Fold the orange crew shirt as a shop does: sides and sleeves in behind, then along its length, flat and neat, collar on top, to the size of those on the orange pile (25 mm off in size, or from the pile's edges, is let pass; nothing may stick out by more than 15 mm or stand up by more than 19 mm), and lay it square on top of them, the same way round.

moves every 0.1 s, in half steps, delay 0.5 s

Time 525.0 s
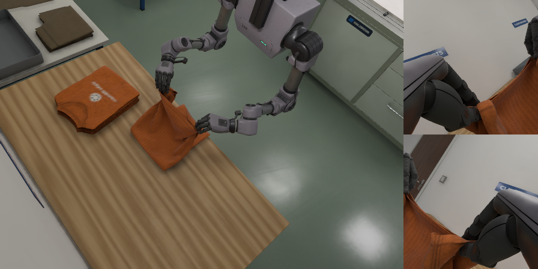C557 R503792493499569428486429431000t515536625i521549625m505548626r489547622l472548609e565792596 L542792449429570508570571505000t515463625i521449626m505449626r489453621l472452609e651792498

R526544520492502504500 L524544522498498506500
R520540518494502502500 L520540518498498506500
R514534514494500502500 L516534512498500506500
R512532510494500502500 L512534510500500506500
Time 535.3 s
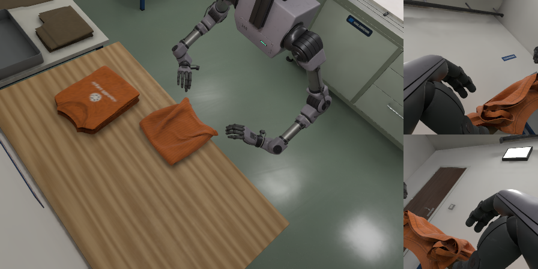C557 R529835535505545411501411455062t515508624i524586625m505586625r486586622l464587609e562780629 L587835469412545516544589492062t515491625i524415626m505415625r486414622l464413610e683780491

R482514478494492500500m500505500 L476514488500510506500m500495500l499496498
R482514478494492498500 L474514486502510506500m500498500
R484514476494492498500 L472512488502508504500r500499500
R494508466496494500500 L464508498500504502500
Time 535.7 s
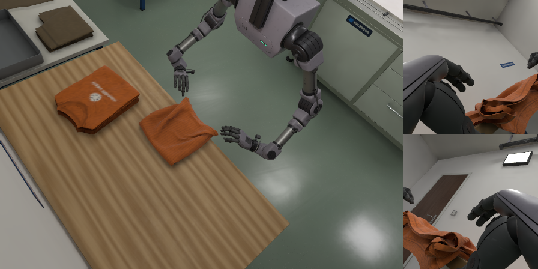C557 R525837531511540409504408460091t515494625i525600625m505600625r484600622l462596606e557785619 L581838467411540522539592491091t515506625i525400626m505401626r484400622l461403606e673785487

R505504454 L454506511
R509502448 L450504517
R507502450 L452502517
R510502462 L464500514
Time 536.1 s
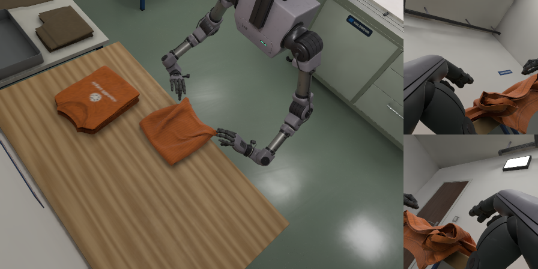C557 R522840526516535408505406465096t515488623i526606624m505606625r484606622l461598605e551788609 L576841464411535528534594489096t515512623i525399626m505394625r484394621l460399604e662788482

R514500474 L476500516
R518500480 L482500520
R520500478 L480500522
R518500478 L480500520
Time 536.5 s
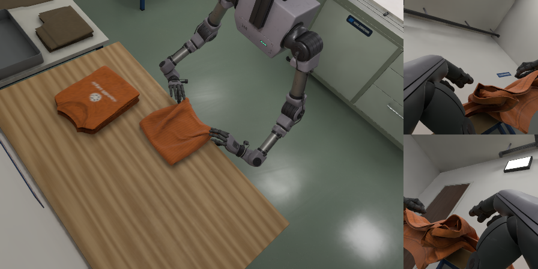C557 R523841516518534408506406466096t515488623i526606624m505606625r484606622l461599605e551790601 L566842467411535529533594489096t515512623i525399626m505394625r484393621l460398603e654790484

R514500482 L484500516
R508500490 L492500510
L496500504
hold
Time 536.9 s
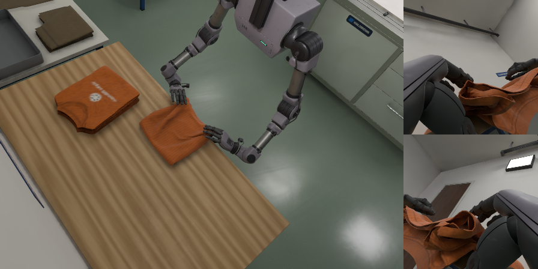C557 R526842510518534408506406466096t515488623i526606624m505606625r484606622l461599605e554791598 L560842470411535529533594488096t515512623i525399626m505394625r484393621l460398603e651791487

hold
hold
hold
hold
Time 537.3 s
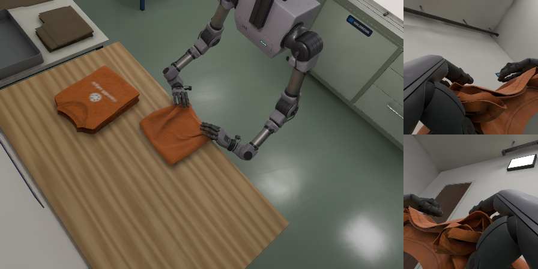C557 R528842506518534408506406466096t515488623i526606624m505606625r484606622l461599605e556792597 L557842473411535529533594488096t515512623i525399626m505394625r484393621l460398603e650792489

hold
hold
hold
hold
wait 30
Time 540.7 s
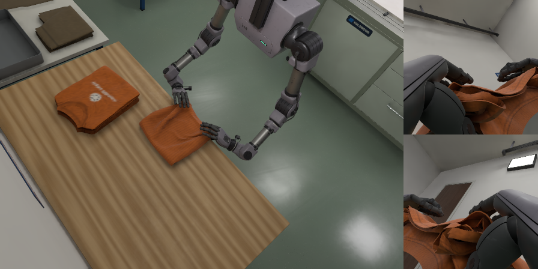C557 R528841506518534408506406466096t515488623i526606624m505606625r484606622l461601604e556792597 L557842473411535529533594488096t515512623i526397625m505394625r484393621l460398603e650792489

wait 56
Rt500502501l500499501 Lt500498501i500499500r500501500
R502498500t500510502i500497501m500496500r500496500l501497502 Lt500490502i500503501m500504500r500504500l501503501
R502498500502500500500i500495501m500495500r500495500l501496502 L502498500i500504500m500505500r501506500l501503502
R500498502m500495500 L502498500500500498500i500505500m500505500r500505500
Rt500504500i500495500m500495500r500496500l501496502 L502498500t500496500i500503500m500505500r500505500
R500498502502500500500t500503500i500495500m500495500r500496500l501495502 L502498500t500497500i500504500m500505500r501506500l500501501
R500498502t500503500i500495500m500495500 L502498500t500497500i500505500m500505500r501506500l500502501
R502496502t500504500i500495500m500495500r500496500l501496501 L502496502500500498500t500497500m500505500r501506500l501503502
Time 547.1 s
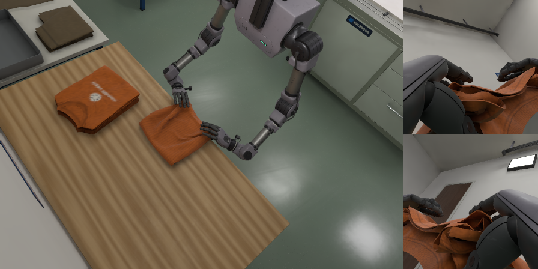C557 R528841506518534408506406466096t515493624i526604625m505604625r484604622l461599605e556791597 L557842473411535529533594488095t515506624i526398626m505396625r484396622l461400604e650792489

R500492502502500502500t500504500i500496500m500495500r500496500l501497501 L502492502t500497500i500504500m500505500r501506500l501504502
R502492504t500504500i500495500m500495500l501495501 L504492500498500498500t500497500i500504500m500505500r501506500
R502494504t500504500i500495500m500495500r500496500l502493501 L504494500t500497500i500505500m500505500r501505500
R502492504t500504500i500495500m500495500r500496500 L504492502t500497500i500504500m500505500r500505500l501504501
